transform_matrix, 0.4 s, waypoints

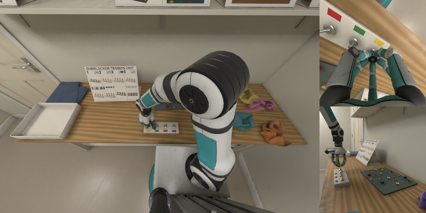R 344 291 74, 0 0 -100, 34 94 0, 23, tips 0 -20 146, 18 -6 146, 12 16 146, -11 16 146, -19 -6 146. Camera 13 192 782, 57 2 -82, 5 -100 0
matrix: -0.939 0.343 -0.001 0.344 0.343 0.939 0.001 0.291 0.001 0.001 -1.000 0.074; gripper: 0.023; thumb: 0.000 -0.020 0.146; index: 0.018 -0.006 0.146; middle: 0.012 0.016 0.146; ring: -0.011 0.016 0.146; little: -0.019 -0.006 0.146

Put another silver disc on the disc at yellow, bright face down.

matrix: -0.941 0.339 0.000 0.345 0.339 0.941 0.002 0.290 0.001 0.001 -1.000 0.064; gripper: 0.019; thumb: 0.000 -0.019 0.145; index: 0.015 -0.005 0.144; middle: 0.011 0.014 0.145; ring: -0.010 0.014 0.144; little: -0.017 -0.006 0.145
